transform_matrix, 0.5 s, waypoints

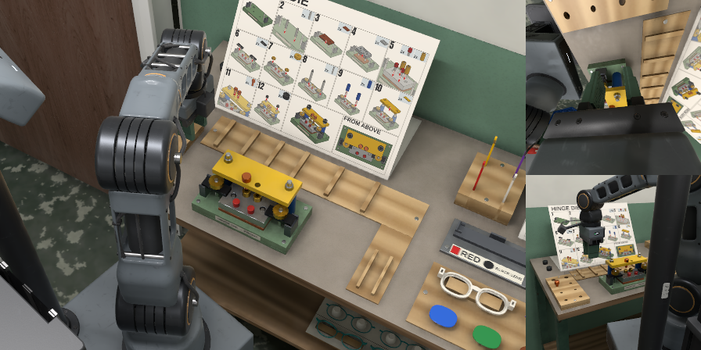R 351 216 144, 0 -1 -100, 98 22 0, 31. Base. Camera -248 -487 1152, 47 41 -78, 67 -74 1
matrix: -0.219 0.976 -0.001 0.351 0.976 0.219 -0.007 0.216 -0.006 -0.003 -1.000 0.144; gripper: 0.031
base: 0.000 0.000 0.000

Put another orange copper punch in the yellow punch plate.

matrix: -0.219 0.976 -0.003 0.349 0.976 0.219 0.000 0.334 0.001 -0.003 -1.000 0.088
